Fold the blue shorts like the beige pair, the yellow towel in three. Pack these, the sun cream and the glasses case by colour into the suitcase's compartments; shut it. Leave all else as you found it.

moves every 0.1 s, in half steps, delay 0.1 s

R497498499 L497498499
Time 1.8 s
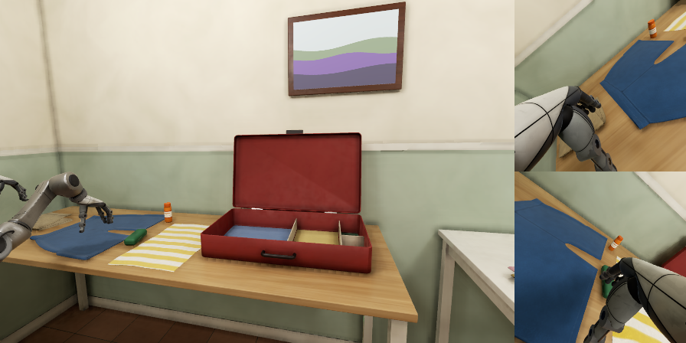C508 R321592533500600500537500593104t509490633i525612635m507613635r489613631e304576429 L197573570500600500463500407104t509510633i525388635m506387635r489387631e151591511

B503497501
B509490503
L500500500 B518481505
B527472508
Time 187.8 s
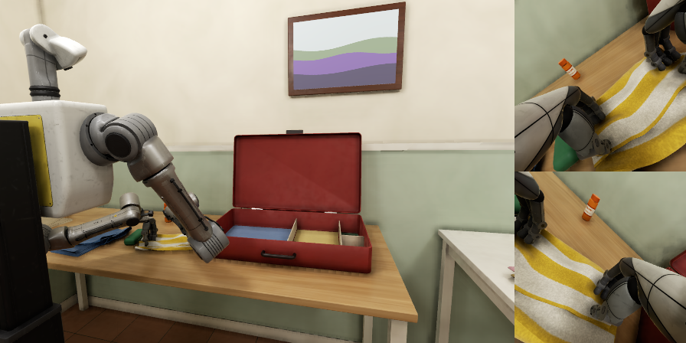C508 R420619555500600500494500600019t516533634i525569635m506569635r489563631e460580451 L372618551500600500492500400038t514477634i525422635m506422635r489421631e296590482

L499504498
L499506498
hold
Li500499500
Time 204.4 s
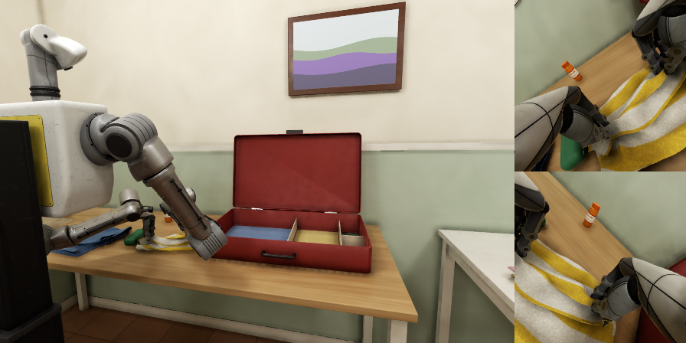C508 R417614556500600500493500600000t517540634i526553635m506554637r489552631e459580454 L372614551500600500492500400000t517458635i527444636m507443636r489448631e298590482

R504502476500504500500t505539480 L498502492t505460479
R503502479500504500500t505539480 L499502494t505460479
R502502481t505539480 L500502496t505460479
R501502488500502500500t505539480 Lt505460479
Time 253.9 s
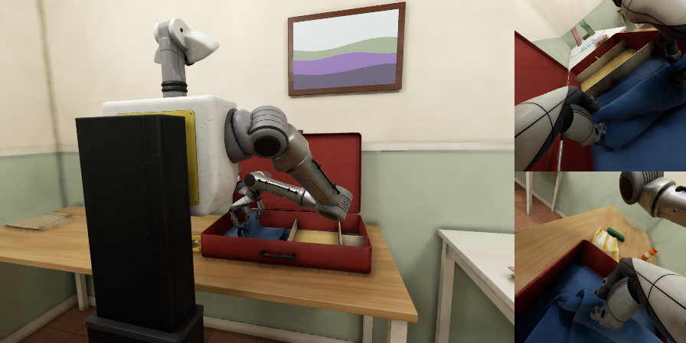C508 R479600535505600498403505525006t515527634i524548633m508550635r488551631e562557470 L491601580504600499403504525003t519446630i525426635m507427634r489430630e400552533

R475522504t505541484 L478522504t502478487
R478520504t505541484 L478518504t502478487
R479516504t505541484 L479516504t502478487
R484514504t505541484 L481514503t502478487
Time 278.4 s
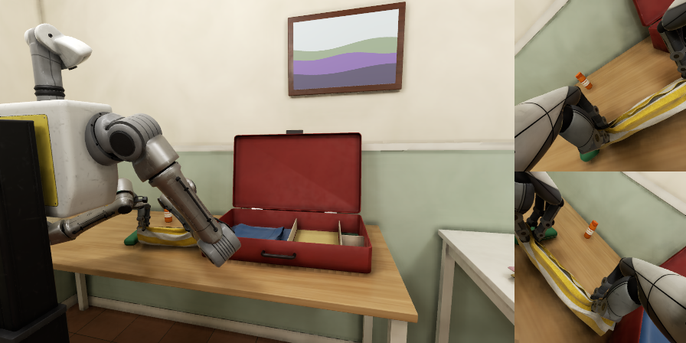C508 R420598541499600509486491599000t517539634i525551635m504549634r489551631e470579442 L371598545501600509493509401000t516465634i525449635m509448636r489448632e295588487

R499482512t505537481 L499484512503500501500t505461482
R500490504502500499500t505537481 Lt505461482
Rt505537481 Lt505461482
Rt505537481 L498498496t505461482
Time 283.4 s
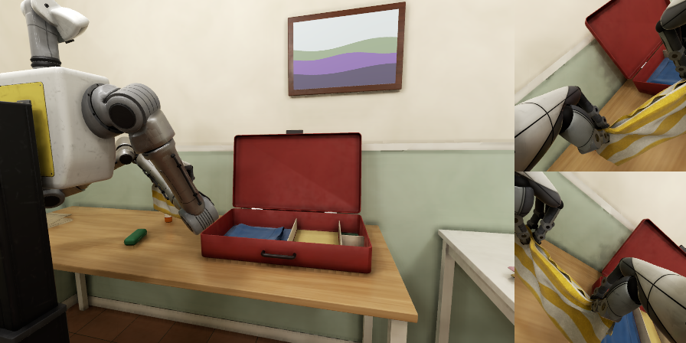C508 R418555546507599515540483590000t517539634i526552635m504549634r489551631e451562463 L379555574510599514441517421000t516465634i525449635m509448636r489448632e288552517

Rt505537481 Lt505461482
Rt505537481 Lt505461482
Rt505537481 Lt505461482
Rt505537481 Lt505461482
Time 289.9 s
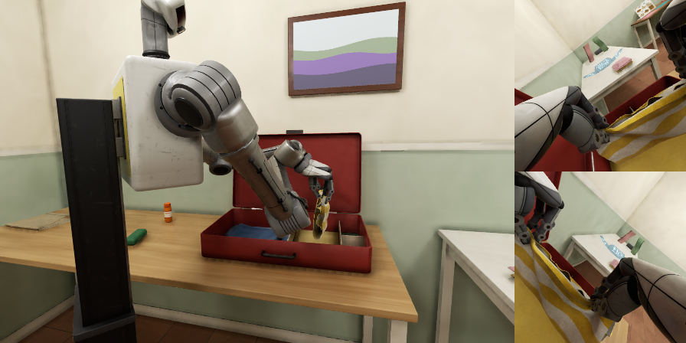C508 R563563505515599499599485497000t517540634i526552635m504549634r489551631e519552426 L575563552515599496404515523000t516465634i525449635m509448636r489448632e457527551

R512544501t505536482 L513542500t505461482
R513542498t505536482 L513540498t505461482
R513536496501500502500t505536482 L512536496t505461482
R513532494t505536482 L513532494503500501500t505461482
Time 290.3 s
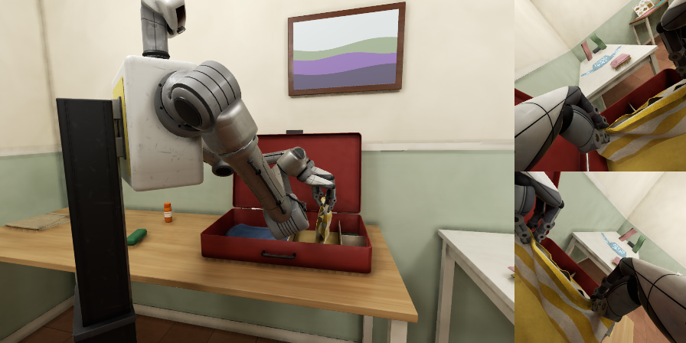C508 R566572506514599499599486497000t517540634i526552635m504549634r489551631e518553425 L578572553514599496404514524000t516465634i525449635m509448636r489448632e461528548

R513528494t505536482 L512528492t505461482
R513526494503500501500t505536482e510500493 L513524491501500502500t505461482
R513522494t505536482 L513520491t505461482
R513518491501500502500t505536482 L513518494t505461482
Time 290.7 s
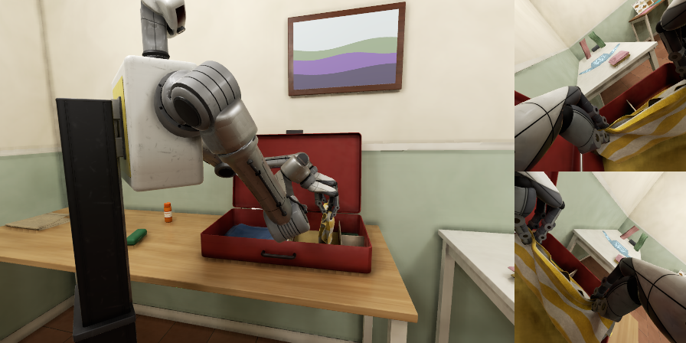C508 R569579506513599499599487496000t517540634i526552635m504549634r489551631e518554423 L581579552512599496404513524000t516465634i525449635m509448636r489448632e464529544

R512516492t505536482 L510516493t505461482
R508512494t505536482 L506512495501500502500t505461482
Rt505536482 Lt505461482
Rt505536482 Lt505461482
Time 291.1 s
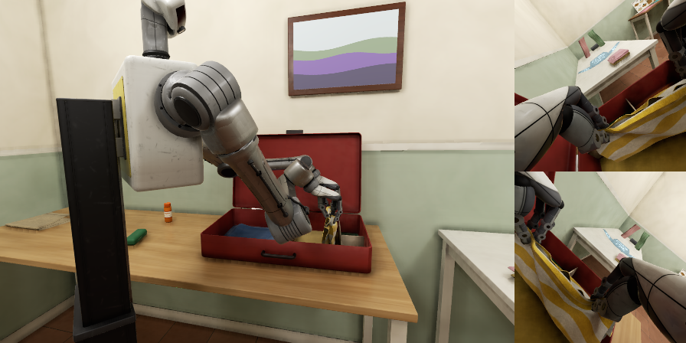C508 R571582505512599499599488496000t517540634i526552635m504549634r489551631e519555422 L583582551511599496404512524000t516465634i525449635m509448636r489448632e468529542

R499498498t505536482 L498496496502500499500t505461482
Rt505536482 Lt505461482
Rt505536482 Lt505461482
Rt505536482 Lt505461482
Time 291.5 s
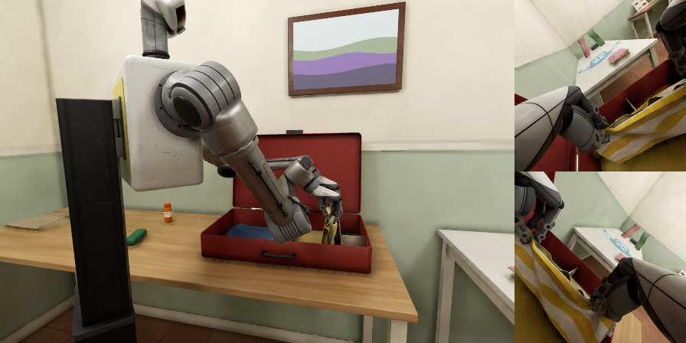C508 R571582505512599500599488496000t517540634i526552635m504549634r489551631e519555422 L583582551512599497404512524000t516465634i525449635m509448636r489448632e468529542

Rt505536482 Lt505461482
R500496496t505536482 L499496494t505461482
Rt505536482 Lt505461482
Rt505536482 Lt505461482
R498498496t505536482 Lt505461482
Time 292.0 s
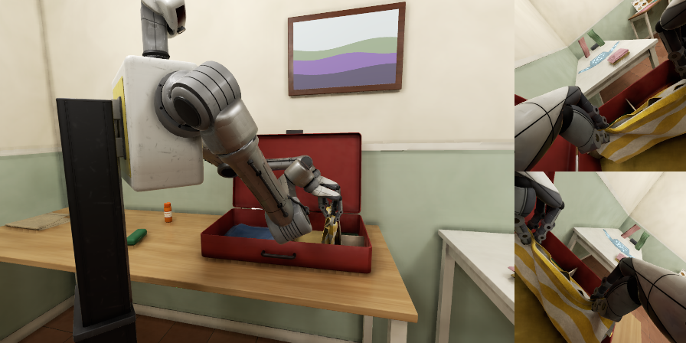C508 R571582505512599500599488496000t517540634i526552635m504549634r489551631e519555421 L583582551512599497404512524000t516465634i525449635m509448636r489448632e468529542

Rt505536482 Lt505461482
Rt505536482 Lt505461482
Rt505536482 Lt505461482
Rt505536482 Lt505461482
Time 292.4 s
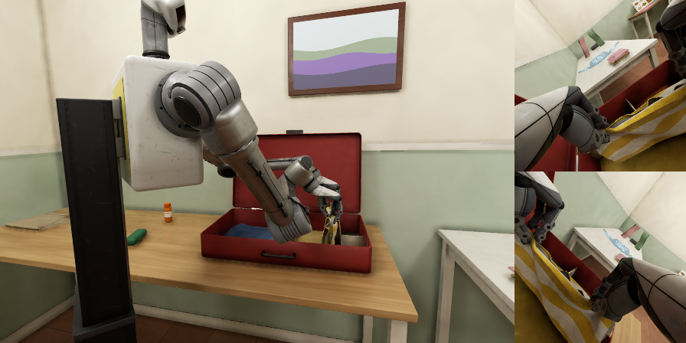C508 R571582505512599500599488496000t517540634i526552635m504549634r489551631e519555421 L583582551512599497404512524000t516465634i525449635m509448636r489448632e468529542

Rt505536482 Lt505461482
R501498497t505536482 L501498497t505461482
R509500500t505536482 L506498499t505461482
R514500502t505536482 L512498501499500498500t505461482
R517502503t505536482 L517500503t505461482
R517502503501500497500t505536482 L515504504501500497500t505461482
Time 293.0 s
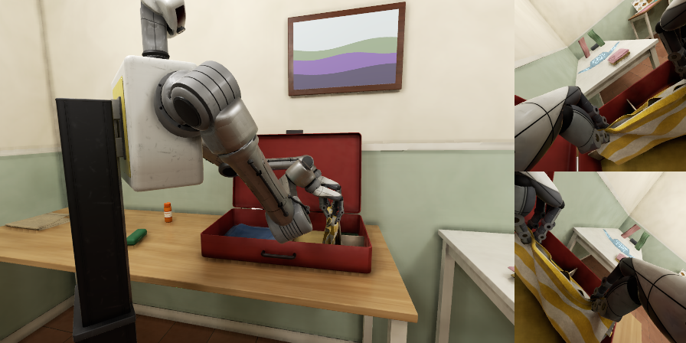C508 R573582505512599499599488496000t517540634i526552635m504549634r489551631e520554422 L585582551512599497404513524000t516465634i525449635m509448636r489448632e470528541

R514506502t505536482 L513504503501500497500t505461482
R510508502t505536482 L508508503t505461482
R501514502t505536482 L501512502t505461482
R496518502t505536482 L494516501t505461482
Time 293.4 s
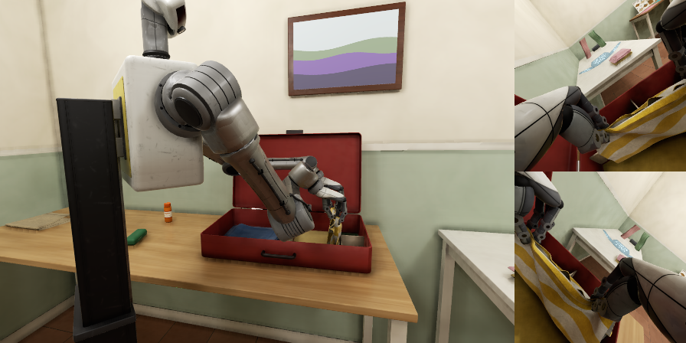C508 R576583506513599499599487496000t517540634i526552635m504549634r489551631e521553423 L588583552513599496404514524000t516465634i525449635m509448636r489448632e474526538

R489522501t505536482 L489520501t505461482
R486524503t505536482 L485524501t505461482
R483524502t505536482 L482524500t505461482
R481520503t505536482 L479520502t505461482
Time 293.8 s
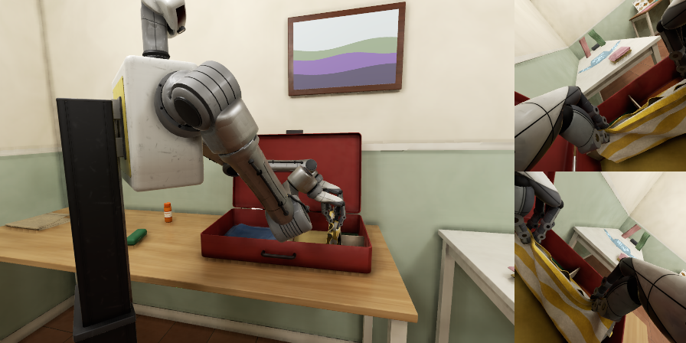C508 R575589507513599500599487496000t517540634i526552635m504549634r489551631e519554423 L587589554513599497404514524000t516465634i525449635m509448636r489448632e474527537

R477520503t505536482e496500504 L475518504t505461482
R473520504t505536482e504496503 L470518504t505461482
R470518504t505536482e508496503 L469518504t505461482
R469518504t505536482e499498507 L469516504t505461482
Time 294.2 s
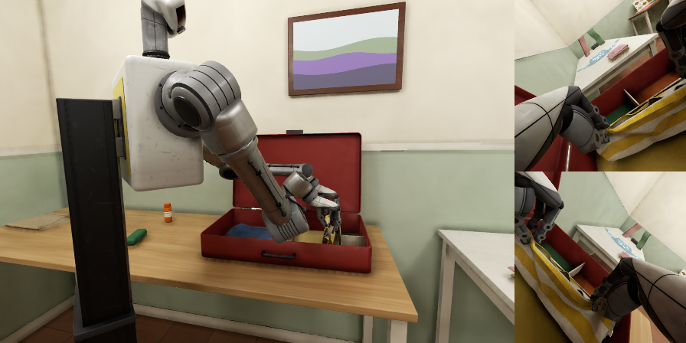C508 R570593508514599500599486496000t517540634i526552635m504549634r489551631e518555423 L582593555513599497404514524000t516465634i525449635m509448636r489448632e470531538

R470518506t505536482e493500508 L467518505t505461482
R468518507t505536482e497496508 L467518505t505461482
R469520504t505536482e504494507 L467520505t505461482
R472520503t505536482e500496509 L470518504t505461482
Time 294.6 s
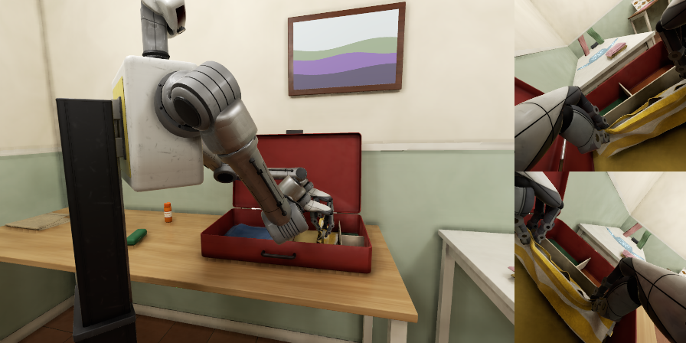C508 R564598510514599500599486496000t517540634i526552635m504549634r489551631e517555423 L576598557513599497404514524000t516465634i525449635m509448636r489448632e463535541

R473520504t505536482e502496508 L470520504t505461482
R471520505t505536482e503494510 L470520504t505461482
R473518504t505536482e501494511 L470520504t505461482
R472520503t505536482e503492510 L474518502t505461482
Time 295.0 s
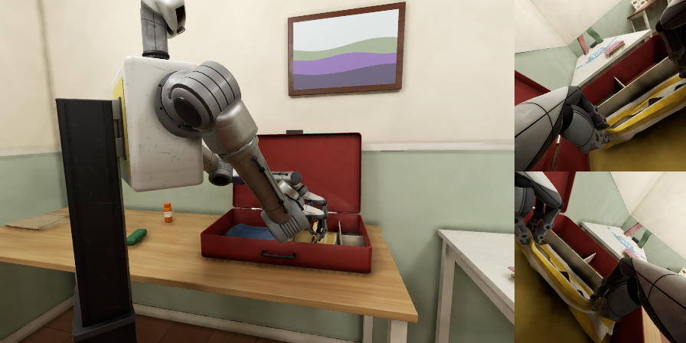C508 R558602512514599500599486496000t517540634i526552635m504549634r489551631e517555424 L570602558513599497404514524000t516465634i525449635m509448636r489448632e458538542

R474520502t505536482e504492512 L474518502t505461482
R477518503t505536482e499494512 L475516504t505461482
R479516504t505536482e496496513 L477518503t505461482
R479516502t505536482e497496513 L477518503t505461482
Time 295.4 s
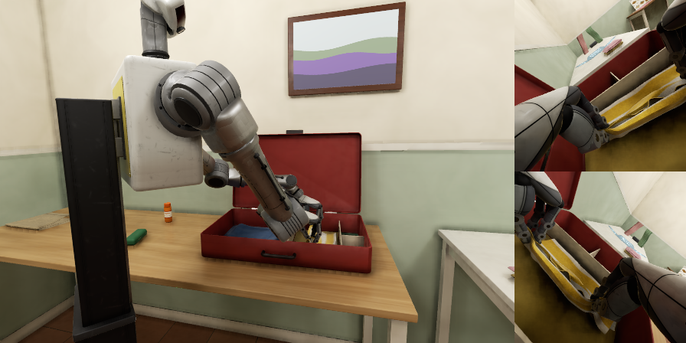C508 R553607513514599499599486496000t517540634i526552635m504549634r489551631e517554425 L565606559514599497404514524000t516464634i525449635m509448636r489448632e454540543

R479516502t505536482e499494512 L480516501t505461482
R481516503t505536482e499494512 L482514500t505461482
R483516502t505536482e499494512 L482516500t505461482
R487514500t505536482e499494512 L485514501t505461482
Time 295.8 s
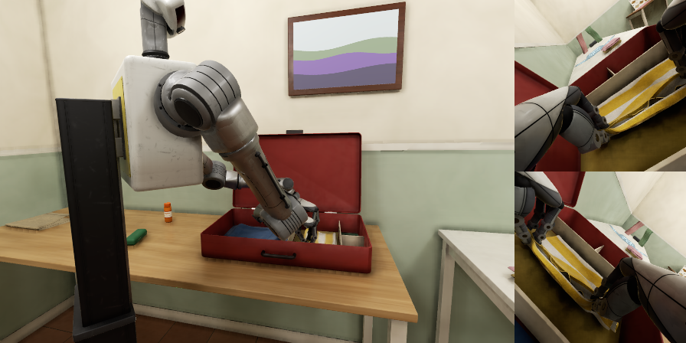C508 R549610514514599500599486496000t517540634i526552635m504549634r489551631e517553427 L561610560514599497404514524000t516464634i525449635m509448636r489448632e451542543

R488512499t505536482e501492511 L487512500t505461482
R488512499t505536482e504492512 L488510499t505461482
R488510499t505536482e504492512 L488510499t505461482
R492506497t505536482e504494509 L490506498t505461482
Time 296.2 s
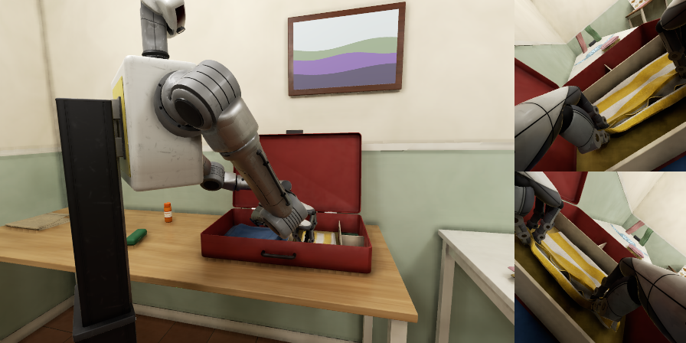C508 R546614515514599500599486496000t517540634i526552635m504549634r489551631e517552428 L559614561513599497404514524000t516464634i525449635m509448636r489448632e449543543

R495502498t505536482e502494508 Lt505461482
Rt505536482 Lt505461482
Rt505536482 Lt505461482
Rt505536482 L498498496t505461482
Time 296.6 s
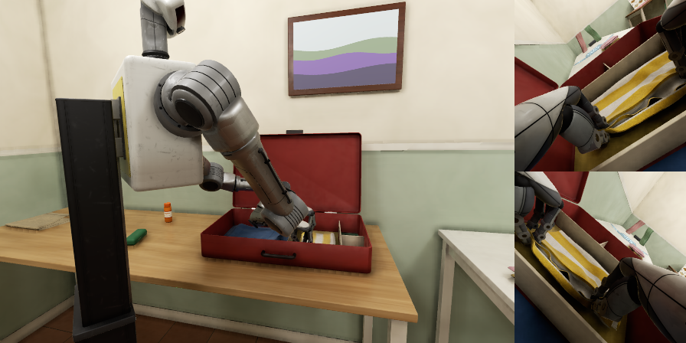C508 R545615515514599500599486496000t517540634i526552635m504549634r489551631e518552429 L557615561513599497404514524000t516464634i525449635m509448636r489448632e448544543

Rt504534484i493480490m502492495r500501500 Lt504463484i494518491m497511494r500499499
R496500497t501520491i497495497m502504499r500505500 L496500497t502477491i498503498m498501497r500491500
R495500498499500498500t498496499i501515502m502518502r500521501e505492511 L493500499t499500499i501483502m498484500r500482501
R493500499t497482501i500524501m502526502r500528501e508488512 L491500500t498513500i500476501m500475501r500472502
R496500500t496478501i500521500m502524501r500520500e508488512 L493498499t497518501i500476499m499481500r500481500
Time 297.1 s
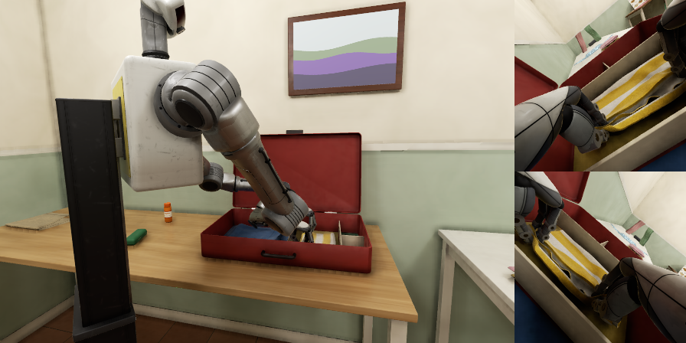C508 R545615515514599499599486496003t517541633i526561636m505560635r489564632e518551429 L557615562513599497404514524006t517461633i525440636m507438635r489435632e448544543

Rt497485501i499515499r500510499 L496498497i499485499m499487499r500491498
R498498496t499496500i499505499 Lt499505500i500494499m499496499
Rm500501500 Li500499500
Lt500499500
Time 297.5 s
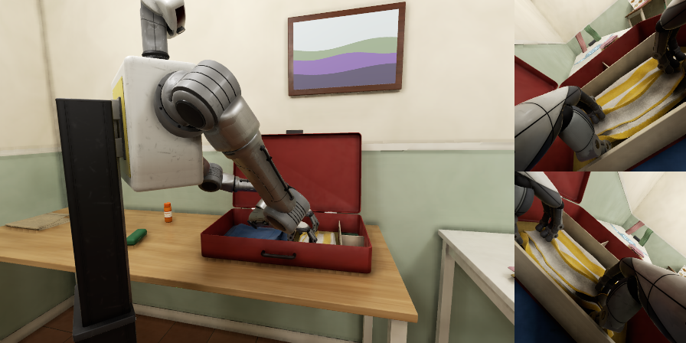C508 R544616515514599499599486496040t514522634i525579636m507579635r489579631e519550430 L556616562513599497404514524041t514478634i525421635m507421635r489421631e447544543

hold
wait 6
R499490498 L498488496
R499482498 L498480496
R499474498 L499474498
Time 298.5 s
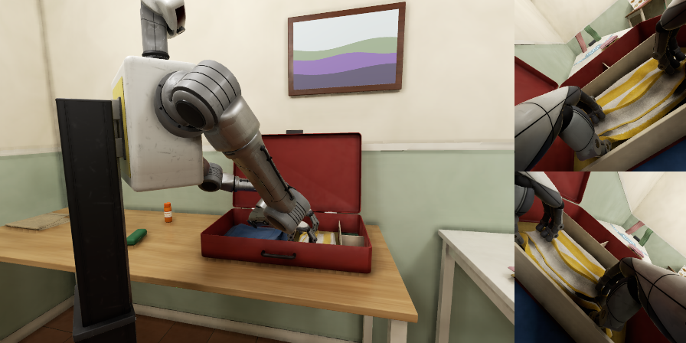C508 R544615515514599499599486496040t514523634i525579635m506579635r489579631e519550430 L556615562513599497404514524040t514477634i525421635m507421635r489421631e447544543

R499470498501500502500 L499470498
R501466497 L498464496
R500464496 L496462497
R496460496 L496458496
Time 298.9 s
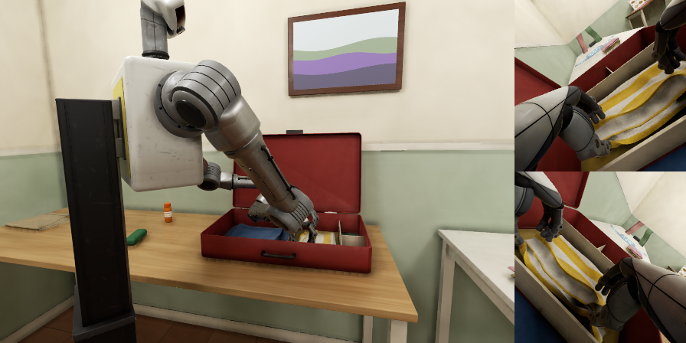C508 R544610515513599500599487496040t514523634i525579635m506579635r489579631e521549429 L556610562513599497404514524040t514477634i525421635m507421635r489421631e445543545

R492456497 L493456495
R491454496e512488505 L491454496
R491452496e513486504 L489452496
R492452493e513488503 L489450496
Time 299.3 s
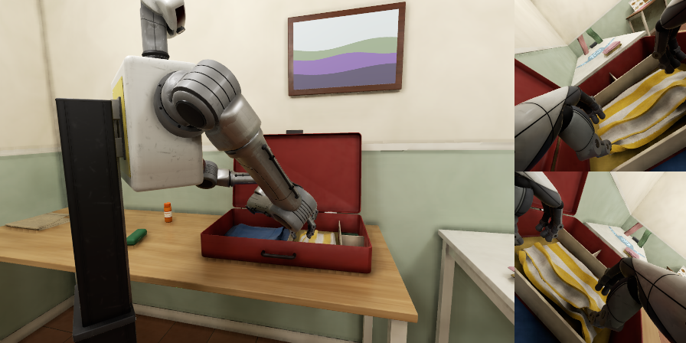C508 R543600515514599500599486496040t514523634i525579635m506579635r489579631e523548428 L555600562514599497404514524040t514477634i525421635m507421635r489421631e441542548

R491452491e512492501 L489450496
R492452488500498500500 L488450499500498500500
R492454488 L488454499
R491454487499498498500 L487454500500496500500
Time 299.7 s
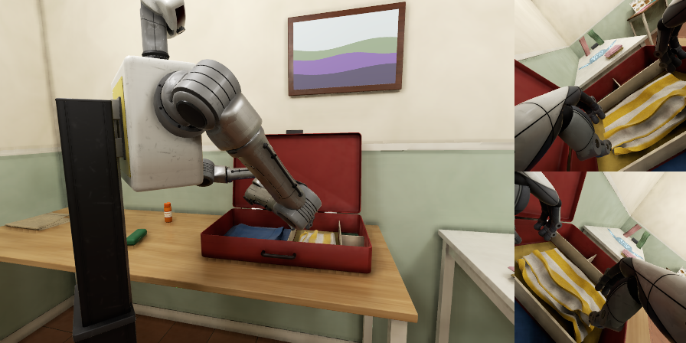C508 R541590514513599500599487497040t514523634i525579635m506579635r489579631e526547428 L553590562514599497404514523040t514477634i525421635m507421635r489421631e437540551

R490456485499496498500 L488456499
R491460482 L488460499500496500500e490484516
R494464483498496501500 L488462499498496501500e491486513
R492468484498496501500 L488466499498496501500e492490511
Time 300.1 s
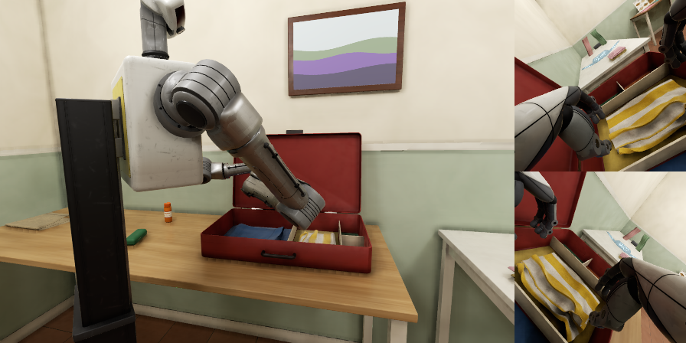C508 R539582511514599500599486499040t514523634i525579635m506579635r489579631e528546426 L550582562514599497403514521040t514477634i525421635m507421635r489421631e434538554

R493472486500496500500 L488470499500496500500e493492508
R491474491503496501500e467528492 L490476498
R495480489500496500500e428552491 L493480499500498500500
R496490488e436544496 L495486498
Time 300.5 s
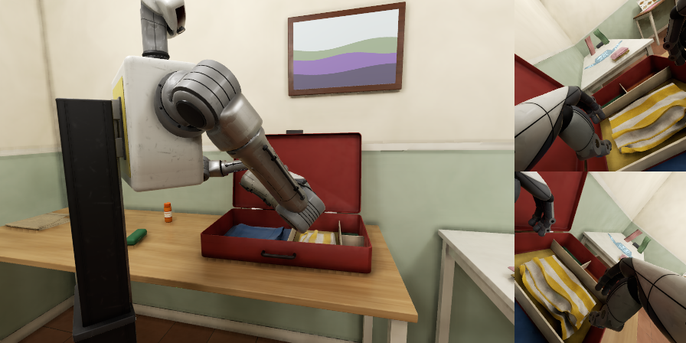C508 R538576509513599501599487503040t514523634i525579635m506579635r489579631e528548424 L548577563514599498403514519040t514477634i525421635m507421635r489421631e431536556

R500498491
hold
hold
hold
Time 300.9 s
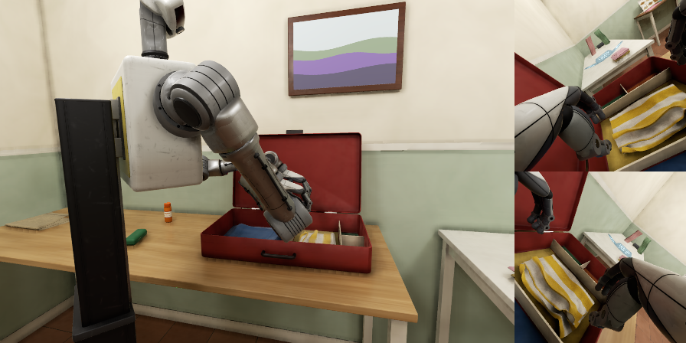C508 R538576508514599500599486503040t514523634i525579635m506579635r489579631e520554423 L548576563514599497403514518040t514477634i525421635m507421635r489421631e431535557

hold
R504502498501502502500t501505500i500496500m500497500r500497500 L504502494t500497500i500502500m500503500r500503500
R512508496502504504500t501506500i500495500m500495500r500496500 L510508493501500502500t501495500i500504500m500505500r500504500
R518514496500504504500t501506500i500495500m500495500r500496500 L516514492502502504500r500504500
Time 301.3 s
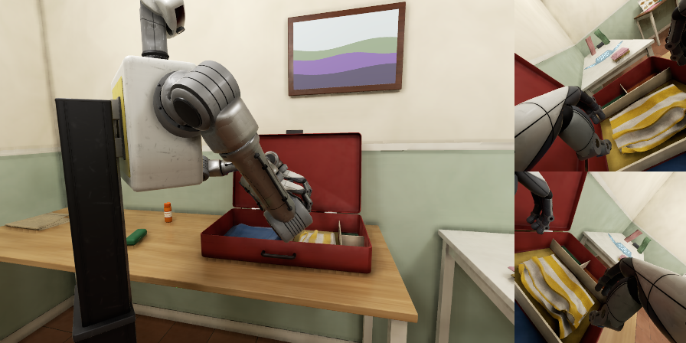C508 R538576508513599500599487502035t514525634i525577635m506577635r489578631e520554423 L548576562514599497403514518037t514476634i525422635m507423635r489423631e431536556

R521516494500504504500t501505500i500495500m500495500r500496500 L518516491502504504500t501496500i500504500m500505500r500504500
R522518496500504504500t501504500i500495500m500495500r500496500 L518518491502504504500t500497500i500504500m500505500r500504500
R522520496500506504500t501504500i500495500m500495500r500496500 L518520491503504505500t500497500i500504500m500505500r500504500
R522524496500506504500t501504500i500495500m500495500r500496500 L520522490503502505500t501497500i500504500m500505500r500504500
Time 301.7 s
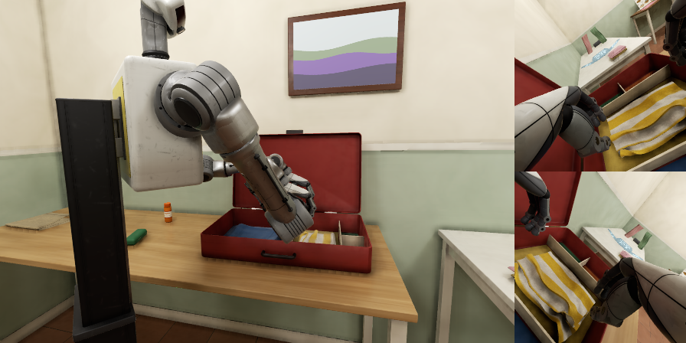C508 R543580508510600500600490499022t515531634i525570636m506570635r489572631e520554423 L552580561511599498403511521026t515471634i525427635m507430635r489428631e436536555

R525526496502506504500t501504500i500495500m500495500r500496500 L521526487503502505500t501496500i500504500m500505500r500504500
R526530494502506504500t501504500i500495500m500495500r500496500 L521530487503504505500i500504500m500505500r500504500
R524532495502504504500t501504500i500494500m500495500r500496500 L520530490502504504500t501497500i500504500m500505500r500504500
R522534496500504504500t501504500i500494500m500495500r500496500 L519532488502502504500t501497500i500504500m500505500r500504500
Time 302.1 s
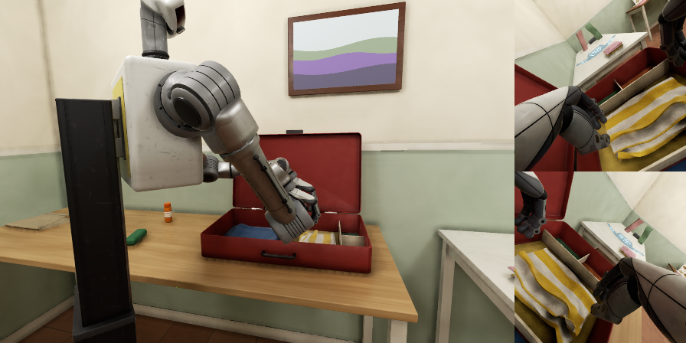C508 R548586507506600500600494495011t516536634i525564636m506564635r489567631e520554422 L556586560506600499403506523017t516467634i525432635m507436635r489433631e442536553

R519534497500504504500t501504500i500494500m500495500r500496500 L514534488502502504500t501496500i500504500m500505500r500504500
R514536497502504504500t501504500i500494500m500495500r500496500 L513534489i500504500m500505500r500504500
R513538496t501504500m500495500r500496500e504498498 L509536491501502502500t501496500i500504500m500505500r500504500
R510540497t501504500r500495500e504498498 L506538490i500504500m500504500r500504500
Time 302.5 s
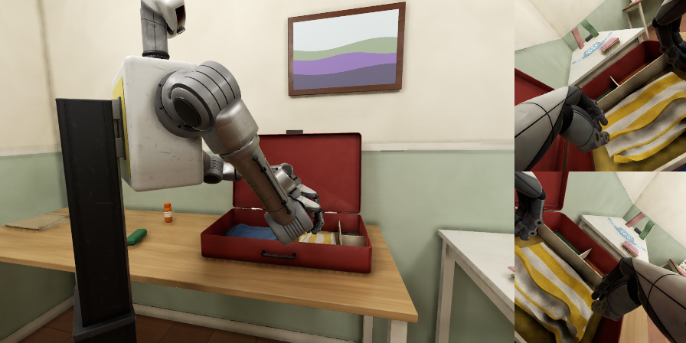C508 R552594507503600500600497492000t517541634i525557636m506558636r489562631e520555421 L559594558504600499403504524007t516463634i525437635m507442635r489438631e447537549

R508540498t501504500r500495500 L503538492t501496500i500505500r500504500
R504542498t501508497i499494497m500497498r500495500 L500542491t501497500i500505500r500504500
R502542499t502521491i497487494m500493496 L498540492t501496500i500505500r500504500
R501540497t503524489i496485493m500492496 L498538492
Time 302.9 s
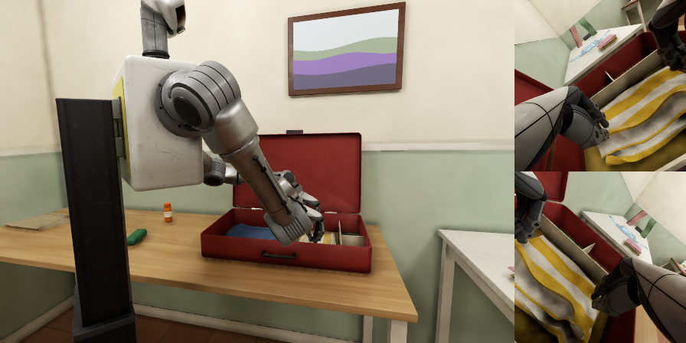C508 R553603507503600500600497492000t518545634i525555635m506554635r489556631e519555421 L560603557504600499403504525000t517459634i525443635m507445635r489443631e450539546

R501538497500500500500t501515494i498491496m500496498 L498536492t501497501r500501500
R497534499t501505498i500495498m499499500 L497532495t500498499i499502499m500501499
R494528501t500500499i501498500m499501501 L496528497t501486495i498509497m499504498
R486524503 L495524498t503473487i496516493m499508496
